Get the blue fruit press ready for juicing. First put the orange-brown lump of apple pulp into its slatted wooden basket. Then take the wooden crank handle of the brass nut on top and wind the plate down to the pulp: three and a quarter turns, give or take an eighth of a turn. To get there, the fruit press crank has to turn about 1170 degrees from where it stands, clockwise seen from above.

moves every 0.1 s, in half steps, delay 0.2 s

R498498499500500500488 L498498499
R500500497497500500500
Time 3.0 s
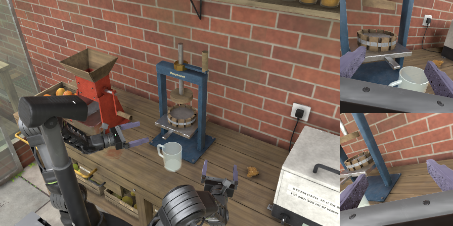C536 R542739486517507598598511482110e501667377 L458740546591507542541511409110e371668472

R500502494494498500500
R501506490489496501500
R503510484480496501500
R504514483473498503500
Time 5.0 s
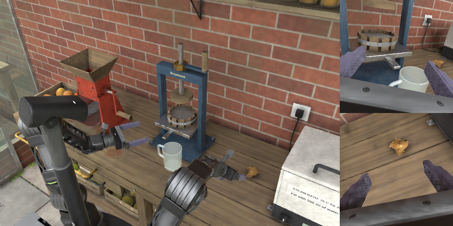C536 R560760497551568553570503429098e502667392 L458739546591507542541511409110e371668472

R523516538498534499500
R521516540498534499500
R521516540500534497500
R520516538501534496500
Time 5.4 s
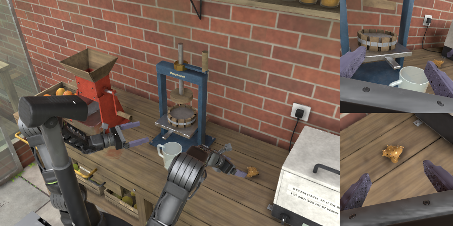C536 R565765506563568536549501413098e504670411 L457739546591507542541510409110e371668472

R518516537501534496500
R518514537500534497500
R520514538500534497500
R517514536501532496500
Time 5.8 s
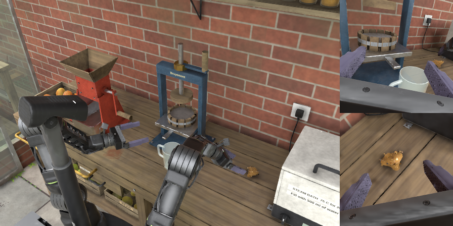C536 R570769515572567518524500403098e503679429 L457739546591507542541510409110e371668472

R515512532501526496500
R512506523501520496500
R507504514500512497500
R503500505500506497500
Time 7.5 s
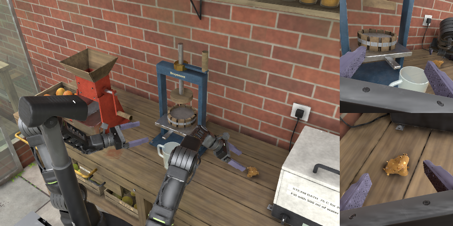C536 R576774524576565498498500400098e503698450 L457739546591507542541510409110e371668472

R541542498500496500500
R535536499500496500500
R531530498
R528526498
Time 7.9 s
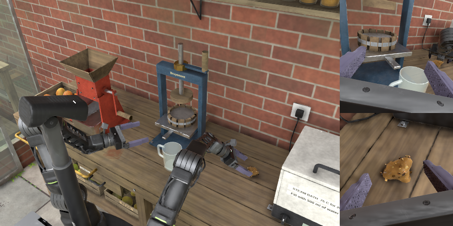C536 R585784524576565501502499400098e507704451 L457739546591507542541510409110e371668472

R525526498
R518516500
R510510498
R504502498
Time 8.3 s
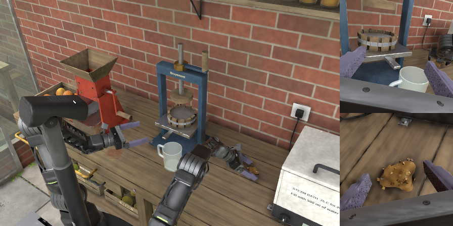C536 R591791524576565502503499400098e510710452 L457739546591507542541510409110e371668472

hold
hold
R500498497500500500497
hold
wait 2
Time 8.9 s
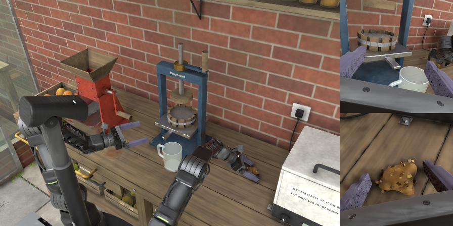C536 R593792524576565502503499400098e511711453 L457739546591507542541510409110e371668472

R498498499501500498497
hold
R500498497500500500497
hold
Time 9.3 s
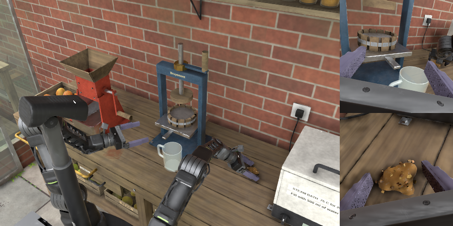C536 R593792524576564502503500400092e511711453 L457739546591507542541510409110e371668472

R500498497500500500497
hold
R498500499500500500497
hold
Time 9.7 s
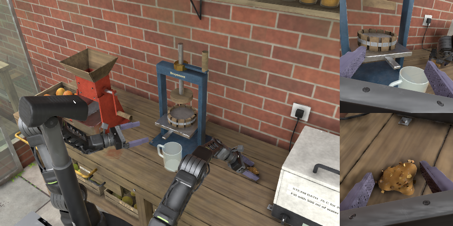C536 R593792524576564502503500400086e511711453 L457739546591507542541510409110e371668472

R500498497500500500497
hold
R500498497500500500497
hold
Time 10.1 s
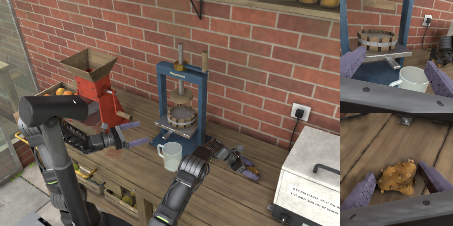C536 R593792524576564502503500400080e511711453 L457739546591507542541510409110e371668472

R500498497500500500497
R500498497500500500497
R500498497500500500497
R498498499500500500497
R498498499500500500497
R498498499500500500497
R500498497500500500497
R500494497 L500494497
R500480497502500501497e496482502 L500480497e503482503
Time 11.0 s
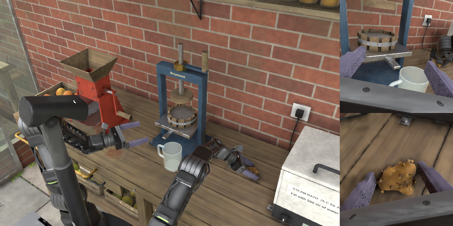C536 R593792524576564502503499400079e511712453 L457739546591507542541510409110e371668472

R500462497e496464502 L500464497e503464505
R498454499e499458502 L500456497e503456505
R500460497e502462501 L500460497e503460505
R500468497e502472501 L500470497e503468505
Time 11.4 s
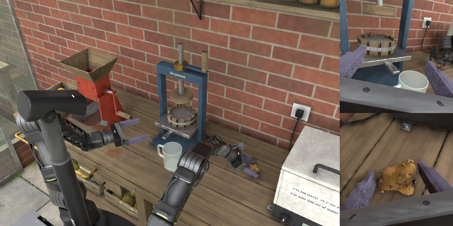C536 R593787524576565502503500400079e510707453 L457734546591507542541511409110e371664471

L500486497
R498496499
hold
hold
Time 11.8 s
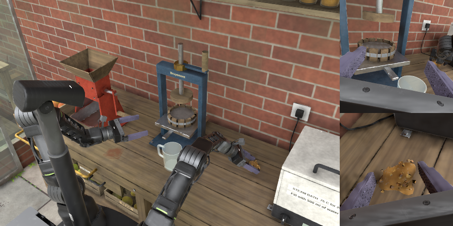C536 R593782524576565502503500400079e510700453 L458729546591507542541510409110e371657472

hold
R492490501500496497500
R482480503500492497500
R465462510501486498500
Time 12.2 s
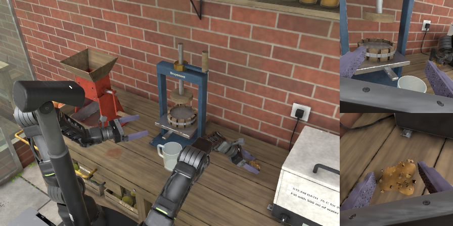C536 R593782524576565502503500400079e510701453 L458729546591507542541510409110e371657472

R449448516501482498500
R433438522500476497500
R424436524500472497500
R418436527501472496500
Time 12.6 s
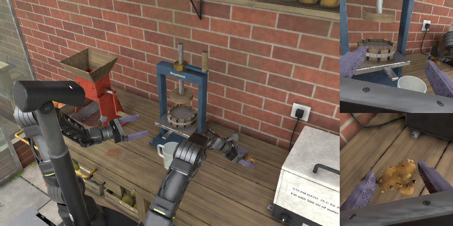C536 R584773528576563512515500401079e507691450 L458729546591507541541510409110e371657472

R417438529501472496500
R413442530501472498500
R413446530500472500500
R412448532500472500500
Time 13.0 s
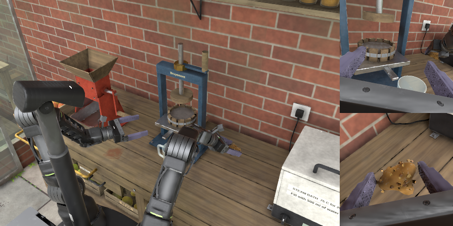C536 R565759534574561529537500407079e500678443 L457729546591507541541510409110e371657472

R412452532501472498500
R407454534501472498500
R405456537500470500500
R403460535500470500500
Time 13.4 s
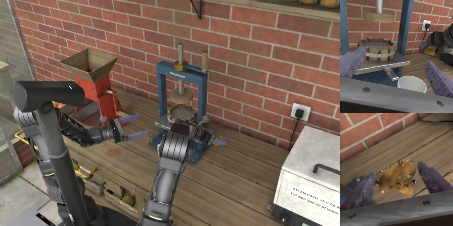C536 R546749542566560545556500417079e496670436 L457729546591507541541510409110e371657472

R405462534500472500500
R403464535500472500500
R402466537502472501500e480492499
R402470537500472503500
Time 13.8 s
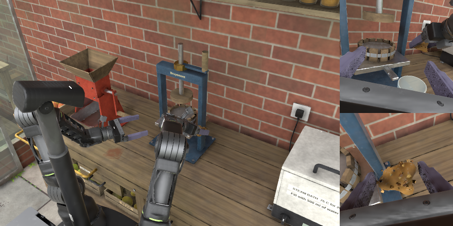C536 R524740550555560558573499432079e493666433 L457729546591507542541510409110e371657472

R403472535499474502500
R413476530500476500500
R424480527500478500500
R449486516500486500500
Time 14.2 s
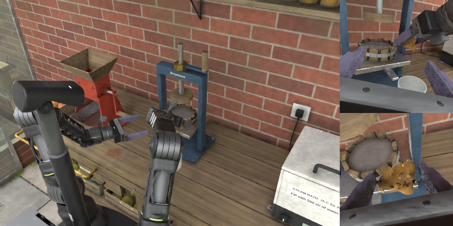C536 R502734559541561568585500448079e489665433 L457729546591507542541510409110e371657472

R471492509502492501500
R487494502
hold
hold
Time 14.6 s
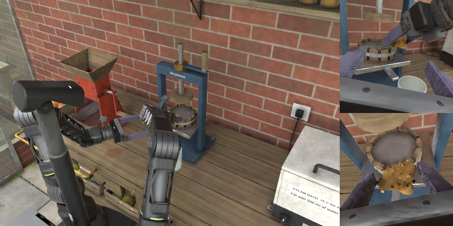C536 R492732563534561571590500457079e487666435 L457729546591507542541510409110e371657472

hold
R506500508500500500500
R511502520
R520504535500502500500
R525504548500504500500
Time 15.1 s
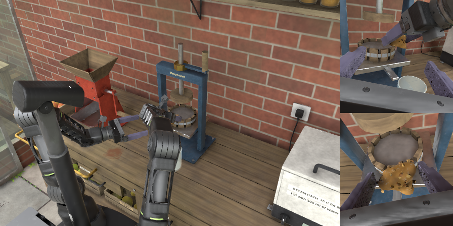C536 R492732564534561571590500457079e487666436 L457729546591507542541510409110e371657472

R528506553
R529508555500502500500
R528510553503502500500
R526516549503502500500
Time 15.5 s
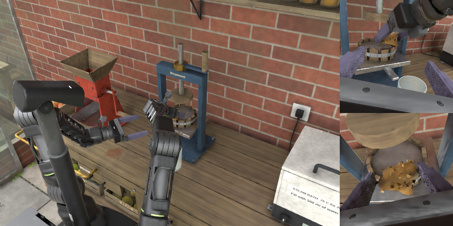C536 R498734574536562570589500455079e488674444 L457729546591507542541510409110e371657472

R520522541
R520526535
R518522529
R513518522501500498508
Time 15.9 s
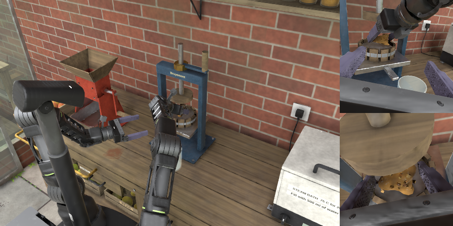C536 R503738585536562570589500454079e488686454 L457729546591507542541510409110e371657472

R509512514
R506508508
hold
hold
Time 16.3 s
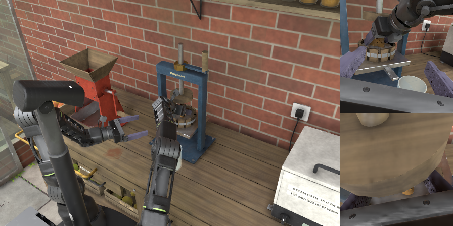C536 R506743591537561570589499454079e487694459 L457729546591507542541510409110e371657472

hold
hold
hold
hold
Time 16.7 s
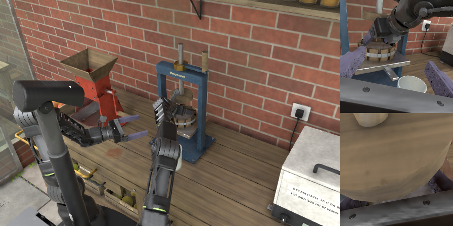C536 R506743592537561570589500454087e487695460 L457729546591507542541510409110e371657472

R499494492
R496490486
R490480478
R483472467 L501496496500500500469
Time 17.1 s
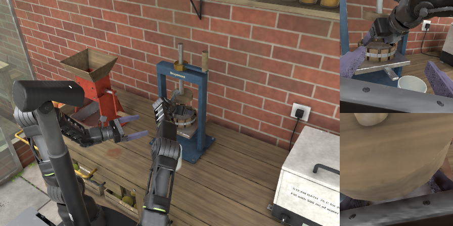C536 R506743591537561570589500454087e487694459 L457729546591507542541510409110e371657472

R480462456 L501488493499500502500
R476456448 L504476490499500504500
R481454439500498500500 L509458481496498507500
R492460432500496500500e509436441 L514440475492498509500
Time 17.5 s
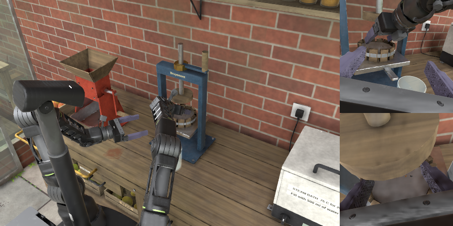C536 R503738585537561570589500454087e488685454 L458728546591507541541510409110e370657470

R509470426500492500500 L519422472491496511500
R527484423500490500500 L525412474491494513500
R545496420502486501500 L535410478492492512500
R555504418502484501500 L542410486493490508500
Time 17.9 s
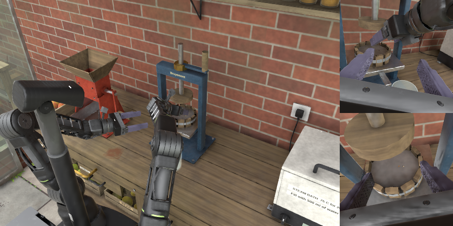C536 R501729571535560572590500457087e490671440 L460716541589515543542508409079e361657454

R561506418501484498500 L549414489495488503500
R559506416501486498500 L555416495496486499500
R555506418503486500500 L561416500498484496500
R552506421503488500500 L567418502500482494500e535484515
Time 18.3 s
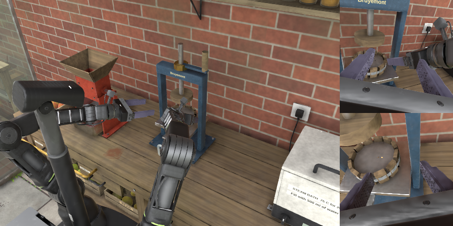C536 R512730554527559576594500467087e499662422 L469696538585523548548507412079e356659445

R549506428500490500500 L570422508500480494500e547480522
R541504438500492500500 L572426512501480493500
R528504455501494498500 L573428516505480488500
R515502473 L574430519508480488500
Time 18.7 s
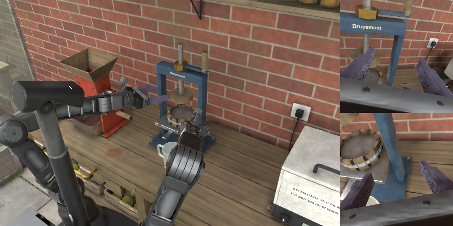C536 R524731537519557580597500476087e503658405 L484679540578521559559504420079e363656450

R506500487 L575434523508480488500
R501500496 L577440524508480488500
L570450521509482489500
L558460519509484489500
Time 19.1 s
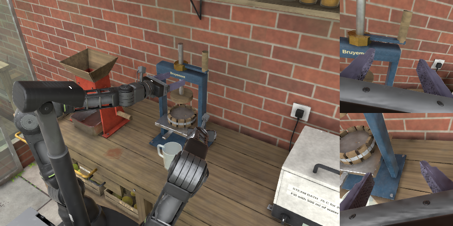C536 R529731530518557581598500479087e504658399 L501664544570513571571502430079e376654464

L539472513508488494500
L522484506505494497500
L509492502503498497500
hold
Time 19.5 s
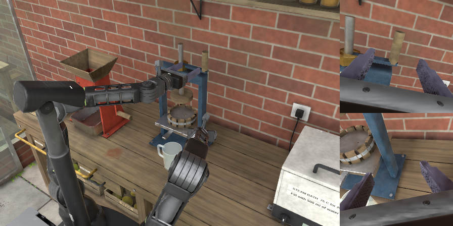C536 R529732530518557580598500479087e504658399 L515656548561505579579500439079e390656476

hold
hold
hold
hold
R496500499 L497496497
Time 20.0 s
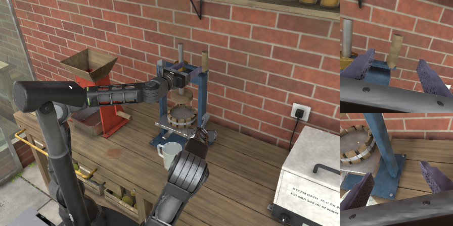C536 R529732530518557580598500479087e504658399 L516655549561504580580500439079e392656477

hold
hold
L497498497
hold
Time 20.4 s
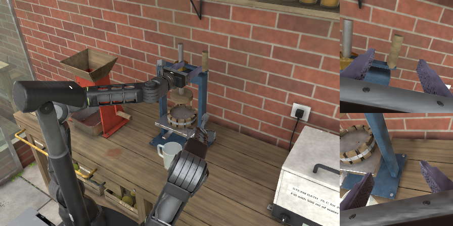C536 R528732530518557580598500479087e504658399 L516654549561504579580500439079e392656477

hold
Le499504510
Le497508521
L498500499e498512527
Le498514530
Le497516534
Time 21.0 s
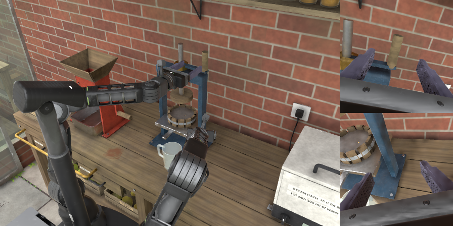C536 R529732530518557580598500479087e504657399 L516655549561504579580500439079e391657479

Le497520537
Le499524541
Le502530547
Le504534551
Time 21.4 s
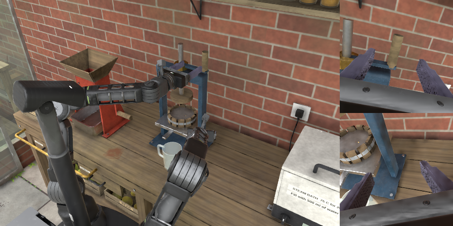C536 R528732530518557580598500479087e504657399 L516655549561504579580500439079e391660486

Le508540555
Le512546556
Le517554557
Le524558555
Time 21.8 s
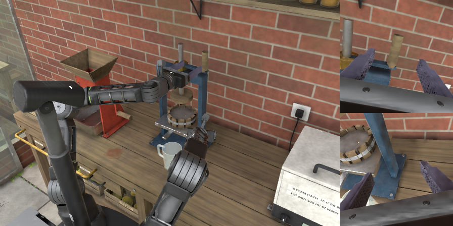C536 R529732530518557580598500479087e504657399 L516655549561504579580500439079e391668497

Le528560550
L500498497e532562546
Le536564541
Le527544526
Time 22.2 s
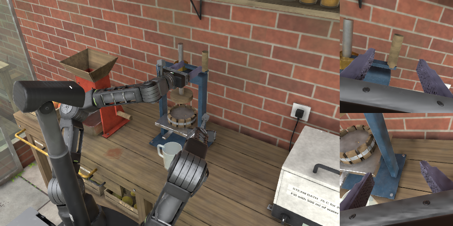C536 R528732530518557580598500479087e504658399 L516655549561504579580500439079e396680508

hold
hold
hold
hold
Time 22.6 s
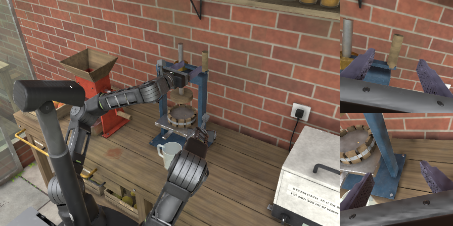C536 R529732530518557580598500479087e504657399 L516655549561504579580500439079e401689514

L508498512500502500500e498494496
L519500527500504500500e497490495
L530500545500508500500e508502499
L541498557500510500500
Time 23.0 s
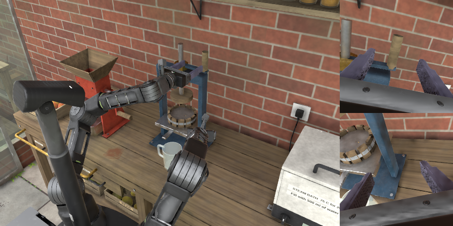C536 R528732530518557580598500479087e504657399 L517655551561504579579500439079e401688514

L546502563500510500500
L545502558500508500460
L539500547500506500460
L532500536500502500460
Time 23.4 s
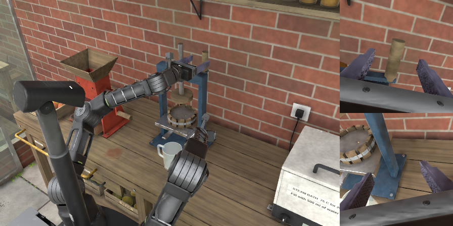C536 R529732530518557580598500479087e504658399 L527655564566504575575500434079e405690514

L523498525
L515500516501500498460
L505498507501500498460
L500498500500500500460
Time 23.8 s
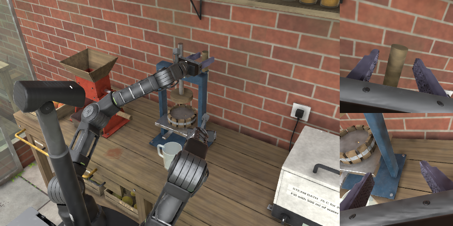C536 R529732530518557580598500479087e504658399 L534656572567505574574500433060e413692513

L498498499500500500460
L498498499500500500462
hold
hold
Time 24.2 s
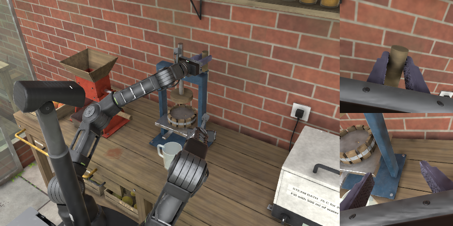C536 R528732530518557580598500479087e504658399 L534655572567504574574500433028e414692513

L491500486499502502500
L480500475497502503500
L457500455496502505500
L436500442493502508500e442488508
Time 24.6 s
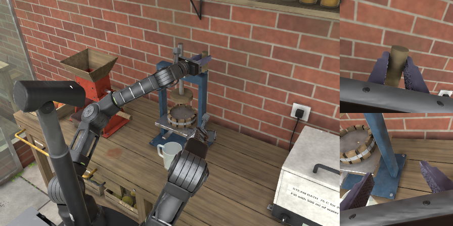C536 R529732530518557580598500479087e504658399 L533655571568505573573500431028e413692513

L418500445492502509500e431488506
L410500457492500509500e426488502
L403500474491498511500
L400500493489498509500
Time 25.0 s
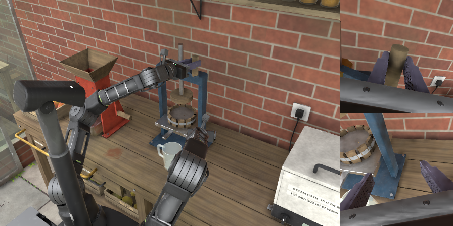C536 R529732530518557580598500479087e504657399 L519656560571513569570500428028e400690515

L396502513491496511500
L395502533492494509500e430498489
L400502554495492506500e432498486
L410502570497490503500
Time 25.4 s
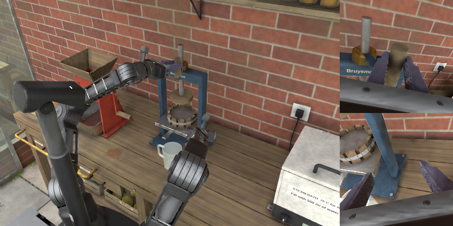C536 R529732530518557580598500479087e504657399 L499656557572523566567500426028e383689514

R500500500 L423502586501486498500
L435500597505482494500
L449500604511478491500
R498498499 L464498606512478489500
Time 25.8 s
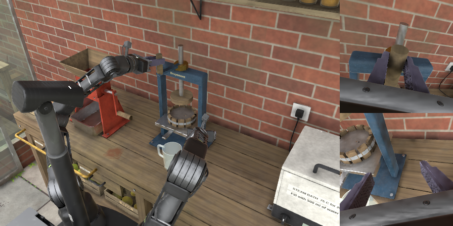C536 R528732530518557580598500479087e504657400 L481656571568524569571500430028e370692513

L483498602514484491500
L498498607514488491500
L517498602514492491500e546528524
L533498600514494491500
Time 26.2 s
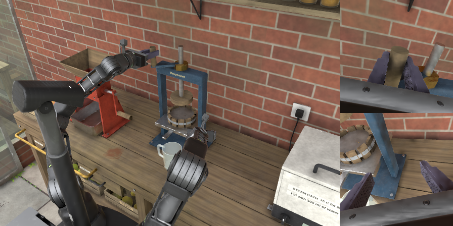C536 R528732530518557580598500479087e504657400 L475656593563512577577500437028e368696515

L549498590514498491500
L558498580514496491500
L571496567515496489500
L579496555514498491500
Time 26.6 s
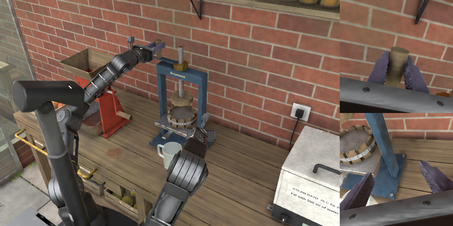C536 R528732530518557580598499479087e504657400 L484655613563500578578500437028e381701520

L582496540514500491500
L578496526514500491540
L559496511508500494540
L538498502505500497540
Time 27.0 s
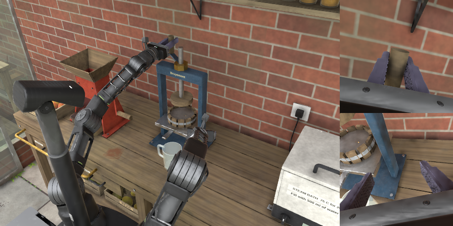C536 R528732530518557580598499479087e504657399 L500654625563487577577500437028e401703520

L520498499504500498540
L508498497501500498540
L501496496500498500540
L498498496500498500534
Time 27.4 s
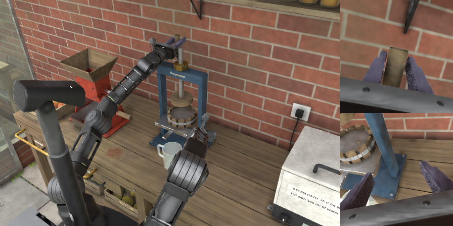C536 R529732530518557580598500479087e504657399 L507654626563482575577500436041e413703518

L498498496
hold
hold
hold
